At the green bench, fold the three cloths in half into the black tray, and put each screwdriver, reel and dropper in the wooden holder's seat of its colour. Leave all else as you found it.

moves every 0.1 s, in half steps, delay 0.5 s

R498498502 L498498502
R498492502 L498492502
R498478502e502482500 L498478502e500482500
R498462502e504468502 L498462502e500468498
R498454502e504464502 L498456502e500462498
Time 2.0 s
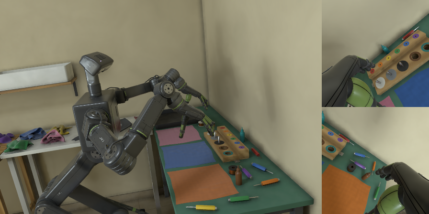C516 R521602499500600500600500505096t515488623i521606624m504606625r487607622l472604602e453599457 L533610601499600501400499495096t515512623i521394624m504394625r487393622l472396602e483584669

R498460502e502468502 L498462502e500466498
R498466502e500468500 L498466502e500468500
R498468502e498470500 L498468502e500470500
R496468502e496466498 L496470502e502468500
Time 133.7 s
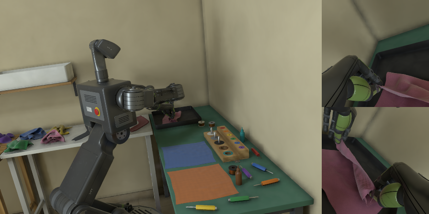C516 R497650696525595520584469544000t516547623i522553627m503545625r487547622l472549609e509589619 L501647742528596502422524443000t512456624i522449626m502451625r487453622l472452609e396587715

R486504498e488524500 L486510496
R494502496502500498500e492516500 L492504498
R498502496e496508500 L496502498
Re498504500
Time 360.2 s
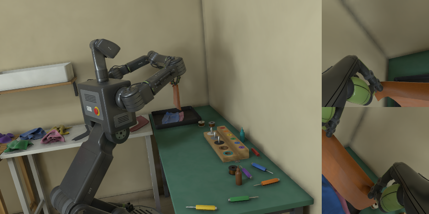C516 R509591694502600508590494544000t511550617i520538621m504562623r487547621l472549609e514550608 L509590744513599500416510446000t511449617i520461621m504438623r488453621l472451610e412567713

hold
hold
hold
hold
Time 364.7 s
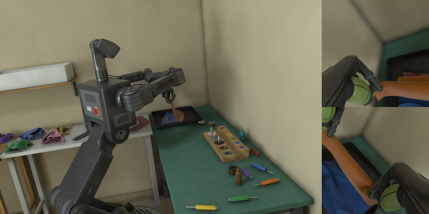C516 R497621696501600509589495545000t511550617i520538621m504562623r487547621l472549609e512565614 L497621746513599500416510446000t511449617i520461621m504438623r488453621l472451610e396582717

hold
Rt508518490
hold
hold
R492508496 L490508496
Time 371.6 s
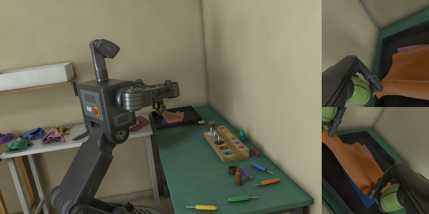C516 R478639695502600508589495545000t511550617i520538621m504562623r487547621l472549609e504584622 L478638745513599500416511447000t511449617i520461621m504438623r488453621l472451610e377588717

R486492496 L486490498
hold
hold
R500498498
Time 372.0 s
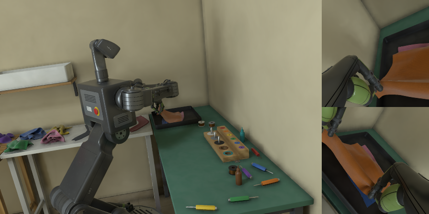C516 R475638695502600508589495545000t511550617i520538621m504562623r487547621l472549609e503583622 L475637745513599500416511447000t511449617i520461621m504438623r488453621l472451610e375588717

hold
hold
hold
hold
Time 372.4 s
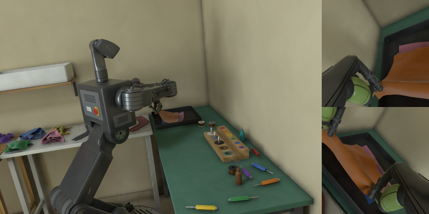C516 R473636695502600508589495545000t511550617i520538621m504562623r487547621l472549609e501583624 L473636745513599500416511447000t511449617i520461621m504438623r488453621l472451610e372587717

R518474496 L518472496
R534450496 L534448496
R540438496 L540436496
R536438496 L536438496
R532432496498500502500e516452488 L532434494498500502500e520490500
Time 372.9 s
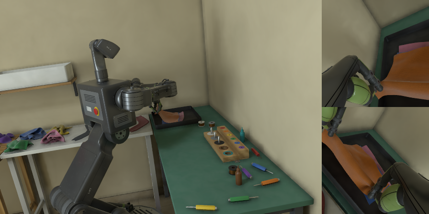C516 R473636695502600508589495545000t511550617i520538621m504562623r487547621l472549609e501583624 L473636745513599500416511447000t511449617i520461621m504438623r488453621l472451610e372587717

R526430494498500504500e514442486 L526430494496500504500e540470504
R524430494496502508500e510434484 L524430494496500508500
R520432492496502510500e506440486 L520428492496500508500
R508440492498500506500e500450490 L506440490498500506500
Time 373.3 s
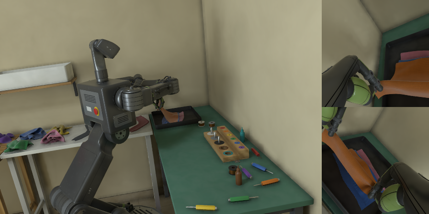C516 R478628695502600508589495545000t511550617i520538621m504562623r487547621l472549609e505578621 L479627745512599500416511447000t511449617i520461621m504438623r488453621l472451610e378584718

R490452492e490454496 L490450492
R474464492e484468504 L476464492
R466474490e482478508 L466472492
R468488492e484492510 L468486492
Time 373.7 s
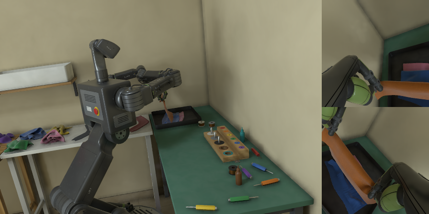C516 R484614694498600507589499545000t511550617i520538621m504562623r487547621l472549609e508565618 L485613744509600498416507447000t511449617i520461621m504438623r488453621l472451610e386578718

R474500494 L474500494
R478512494 L478512496
R480518494 L480516496498500502500
R488512496 L488512496
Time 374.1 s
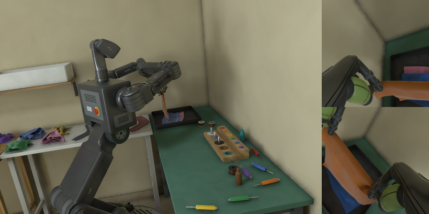C516 R483603693496600506589501545000t511550617i520538621m504562623r487547621l472549609e507555617 L483602743507600497416504447000t511449617i520461621m504438623r488453621l472451610e387573718

L496502496500500500500
hold
hold
hold
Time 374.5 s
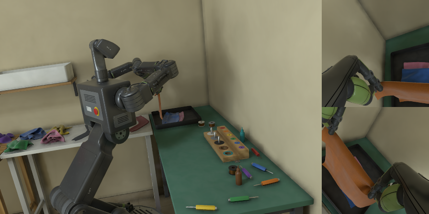C516 R477603692496600506589501545000t511550617i520538621m504562623r487547621l472549609e504555618 L477602742507600497416504447000t511449617i520461621m504438623r488453621l472451610e381574718

hold
hold
hold
hold
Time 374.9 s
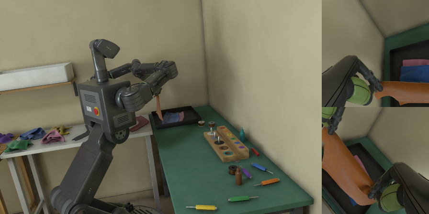C516 R475605692496600505589501545000t511550617i520538621m504562623r487547621l472549609e504556619 L475604742506600496416503446000t511449617i520461621m504438623r488453621l472451610e379574718

hold
hold
hold
hold
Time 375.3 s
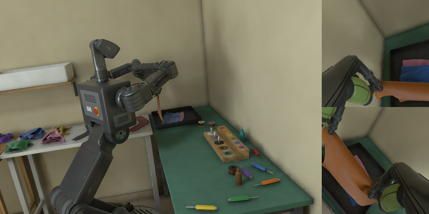C516 R475605692496600505589501545000t511550617i520538621m504562623r487547621l472549609e504556619 L475604742506600496416503446000t511449617i520461621m504438623r488453621l472451610e379574718

hold
hold
hold
R502500498 L502500498
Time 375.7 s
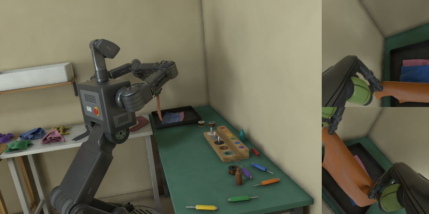C516 R475605692496600505589501545000t511550617i520538621m504562623r487547621l472549609e504556619 L475604742506600496416503446000t511449617i520461621m504438623r488453621l472451610e379574718

R510516498 L508516498
R518534500 L516534500
R524534502 L524536502
R530528502 L530530500
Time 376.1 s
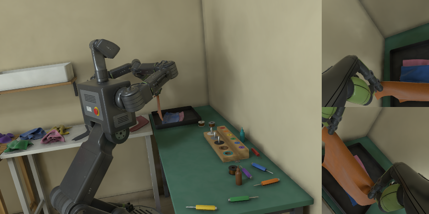C516 R475605692496600505589501545000t511550617i520538621m504562623r487547621l472549609e504556619 L475604742506600496416503446000t511449617i520461621m504438623r488453621l472451610e379574718

R536522500 L534522500
R536516498 L538518498
R540518498 L538518500
R540522500 L538522500502500498500
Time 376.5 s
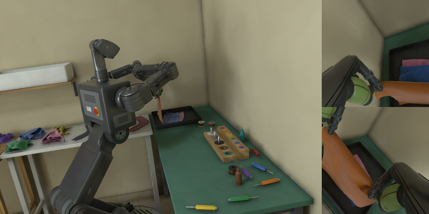C516 R477609692496600505589501545000t511550617i520538621m504562623r487547621l472549609e505558619 L477608742506600496416503446000t511449617i520461621m504438623r488453621l472451610e381576718

R540526502500500498500 L538526500
R538530502 L538530500502500498500
R538532500502500498500 L538532498
R538532498 L538532498
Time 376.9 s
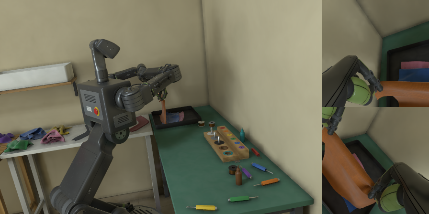C516 R484614693495600505589502545000t511550617i520538621m504562623r487547621l472549609e509561617 L485614743506600496416503447000t511449617i520461621m504438623r488453621l472451610e387578718

R538532498 L536532498
R536532498 L534534498
R534530500 L534532498
R532530500 L532530498
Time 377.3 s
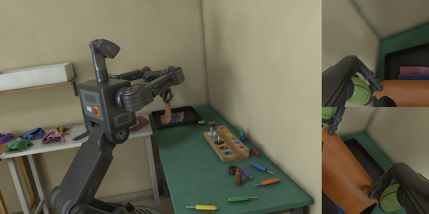C516 R493621694496600505589501545000t511550617i520538621m504562623r487547621l472549609e512564614 L493620744507600497416504447000t511449617i520461621m504438623r488453621l472451610e395581717

R532528496 L530528498
R528524496 L526524498
R516512498 L516512496
hold
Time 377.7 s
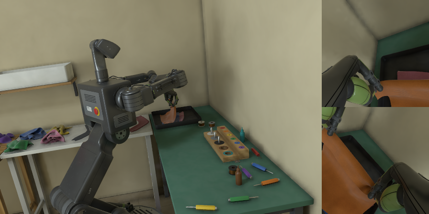C516 R502629694497600506589500545000t511550617i520538621m504562623r487547621l472549609e515568612 L502628744507600497416505447000t511449617i520461621m504438623r488453621l472451610e403584715

hold
R498498496
hold
hold
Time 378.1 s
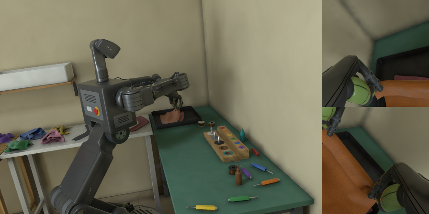C516 R508635694497600506589500545000t511550617i520538621m504562623r487547621l472549609e517572610 L509635744507600497416505447000t511449617i520461621m504438623r488453621l472451610e411587713

hold
hold
hold
hold
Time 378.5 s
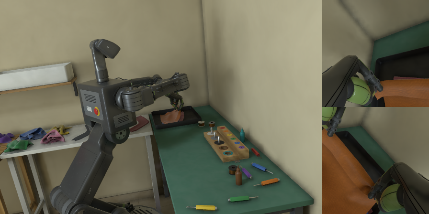C516 R509636694497600506589500545000t511550617i520538621m504562623r487547621l472549609e517572610 L509635744508600497416505447000t511449617i520461621m504438623r488453621l472451610e411587712

R486506498 L486506496
R472514496 L472516496
R464516496 L464518498
R462514496 L462512496
R460512494 L460510496
R458510494498500502500 L458508496498500502500
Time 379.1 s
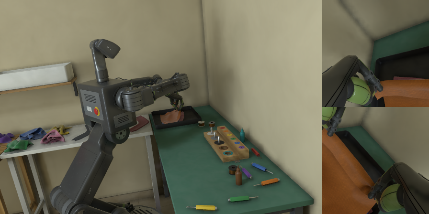C516 R509636694497600506589500545000t511550617i520538621m504562623r487547621l472549609e517572610 L509636744508600497416505447000t511449617i520461621m504438623r488453621l472451610e412587712

R460508496498500506500 L460504496496500504500
R460506496498500508500 L460504496496500506500
R460504496496500508500e488526510 L462504496496500508500
R462504496494500508500e488540508 L464502496494500510500
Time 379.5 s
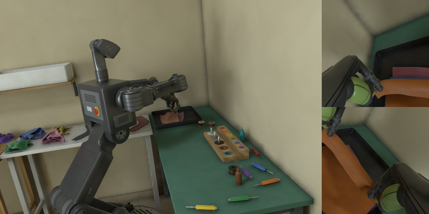C516 R501640694497600506589500545000t511550617i520538621m504562623r487547621l472549609e515574613 L501640744508600497416505447000t511449617i520461621m504438623r488453621l472451610e404589715

R466506496496500506500e490538504 L466504496
R470508496e488534506 L470504496
R474508496e490524504 L474508496
R478506496 L478506496
